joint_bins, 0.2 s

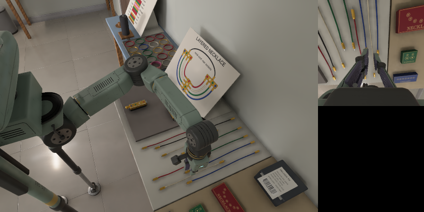R joints -21 102 86 103 77 91 101, 648 -260 870, -1 1 -100, -6 -100 -1, 13. Torso joints 609. Base. Camera 441 -496 1593, 21 61 -77, 94 -35 -2

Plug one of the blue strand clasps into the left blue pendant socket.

139 125 134 119 132 125 127 29 128 128 128 128
